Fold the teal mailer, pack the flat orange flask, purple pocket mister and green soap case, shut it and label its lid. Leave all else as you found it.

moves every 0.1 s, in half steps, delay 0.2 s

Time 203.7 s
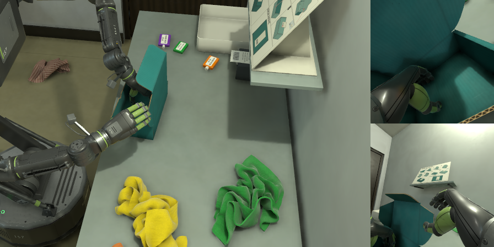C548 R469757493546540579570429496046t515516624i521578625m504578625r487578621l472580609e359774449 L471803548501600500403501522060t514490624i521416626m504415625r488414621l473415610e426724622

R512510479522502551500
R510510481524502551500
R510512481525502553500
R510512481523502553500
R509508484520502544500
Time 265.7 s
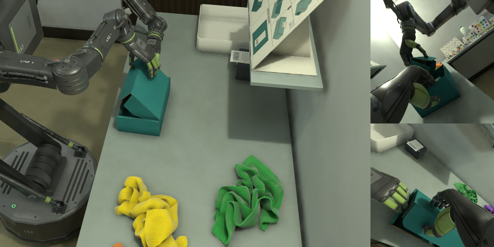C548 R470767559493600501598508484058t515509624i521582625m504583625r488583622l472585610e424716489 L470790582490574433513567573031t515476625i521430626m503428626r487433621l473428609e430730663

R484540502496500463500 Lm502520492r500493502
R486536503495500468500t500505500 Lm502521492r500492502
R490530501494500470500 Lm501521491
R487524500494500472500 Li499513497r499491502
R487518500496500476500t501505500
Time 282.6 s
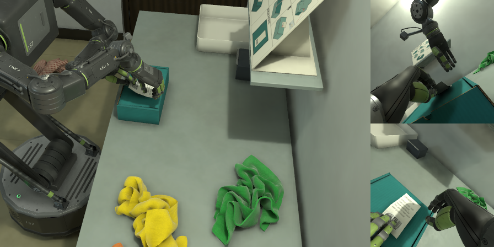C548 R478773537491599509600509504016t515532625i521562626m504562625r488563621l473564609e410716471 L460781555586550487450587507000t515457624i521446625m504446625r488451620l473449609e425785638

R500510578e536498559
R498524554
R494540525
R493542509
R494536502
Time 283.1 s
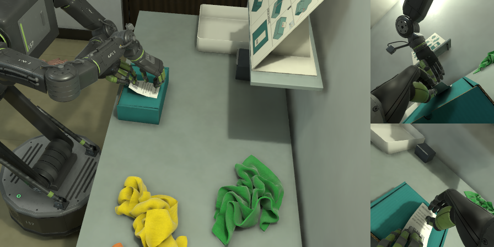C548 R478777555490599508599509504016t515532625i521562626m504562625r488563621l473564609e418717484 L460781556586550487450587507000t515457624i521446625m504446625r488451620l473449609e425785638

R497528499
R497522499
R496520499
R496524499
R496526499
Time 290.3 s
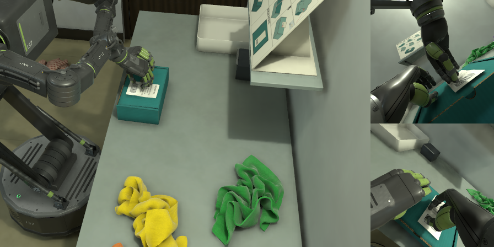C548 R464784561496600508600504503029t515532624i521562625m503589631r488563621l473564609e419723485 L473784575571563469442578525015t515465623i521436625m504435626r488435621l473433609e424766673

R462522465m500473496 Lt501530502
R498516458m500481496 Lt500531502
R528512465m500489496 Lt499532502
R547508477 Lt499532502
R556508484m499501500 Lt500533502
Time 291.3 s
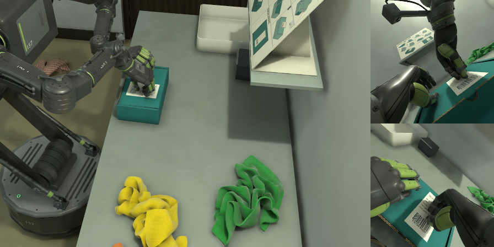C548 R471786553491599509600508504008t515532624i521556623m504554623r488560620l473564609e416725480 L473783575571563469442578524018t516468624i521436625m504435626r488435621l473433609e424766673

R514514493i501513504m500511504r499505502
Ri501514504m500511504r499506503 Lt500536501
Ri501514504m500511505r499506502
R504512494t500493500i500521503m500517504r500512502l500506500 L499520498t500543499i500493501m500493500r500493500l500493500
R504490494t500482500i500531501m500526503r499521501l500513500 L499494498t501551496i500484501m500487500r500489500l500487500
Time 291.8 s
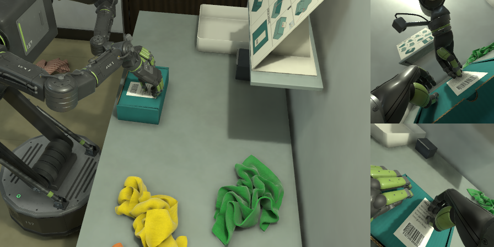C548 R477786552492599508600508504011t515532624i521558624m504559623r487561621l473564609e417726482 L474783575572562469442578524018t515468624i521436625m504435626r488435621l473433609e424766673

R501462491t500483500i500532500m500527502r500520500l500513500 L499468504t502550495i500486500m500486499r500489500l500488500
R485440469i500521497m500525499l500510500e484462467 L503454537t503543494m500491500r500490500l500492500
R465432442i500498499m500503499r501502499l500507500e462454441 L505454575t502529494r500494500
R447446417i500489500m500493499r501498500 L509462603t500514496
R438464403i500489501m500489500 L512472617t498487503
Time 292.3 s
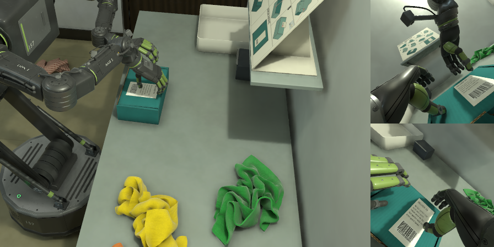C548 R476777547491599508600509504063t515514624i521593624m504592626r487584622l473580609e416721479 L475775580570564469441577525075t519510623i521420625m504420625r488421622l473418610e425761676

R437474395 L515478620t496476504
R444478401 L516484611t496477503
R466486440 L511490568t498483500
R489494481 L504496524500500500500t499491500
hold
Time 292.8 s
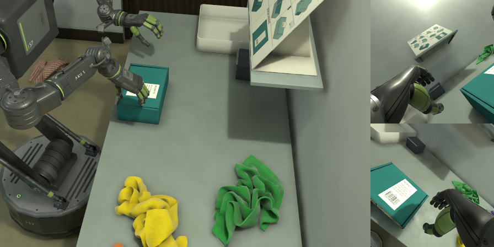C548 R461768522492599509600508504052t515513624i521581625m504580625r488581622l473583609e396716457 L479769611571564470441577525058t515493625i521420625m504419626r488419622l473418610e411727697

hold
hold
hold
R495498498 L495496498
L493496498
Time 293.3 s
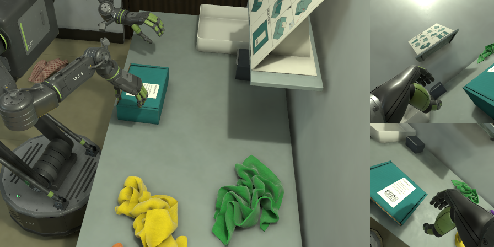C548 R461768522491599508600509504052t515513624i521581625m504580625r488581622l473583609e394716455 L479770612570564469441577525052t515487624i521420625m504419626r488419622l473418610e409724698

hold
R497500499
hold
hold
hold
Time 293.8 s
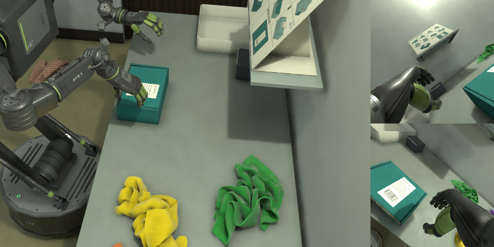C548 R461768522491599508600509504052t515513624i521581625m504580625r488581622l473583609e394716455 L479769612570564470441577525052t515487625i521420625m504419626r488419622l473418610e409724698

hold
hold
hold
hold
hold
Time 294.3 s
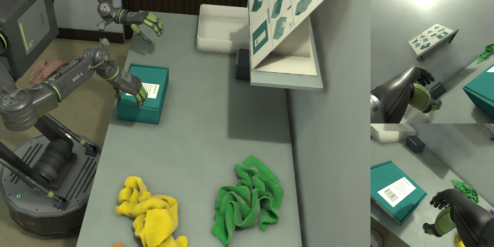C548 R460768522491599508600509504052t515513624i521581625m504580625r488581622l473583609e394716455 L479769612570564470441577525052t515487625i521420625m504419626r488419622l473418610e409724698

R497498499
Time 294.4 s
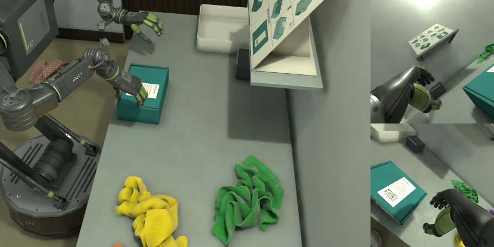C548 R460768522491599508600509504052t515513624i521581625m504580625r488581622l473583609e394716455 L479769612570564470441577525052t515487625i521420625m504419626r488419622l473418610e409724698

done
